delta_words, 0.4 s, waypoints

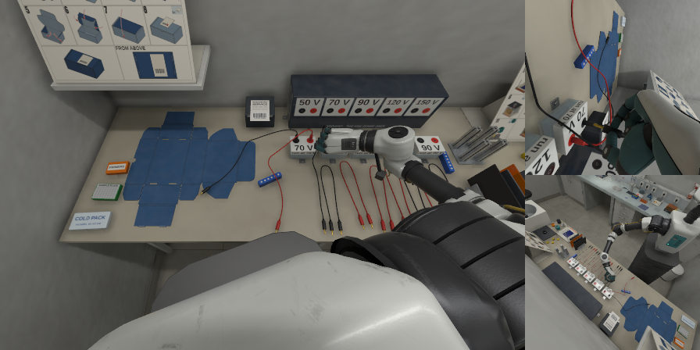R 197 576 460, -29 58 76, -95 -5 -32, 0, tips 18 36 106, 19 56 108, 6 45 62, -10 43 56, -22 42 51. Base. Head -20 60. Camera 714, 0 87 49, 100 0 0

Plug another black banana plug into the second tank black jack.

R right 46 down 2 away 66 tipaway 14 cw 12t504526478i507473475m500500500r499500500l501499501 B500500500
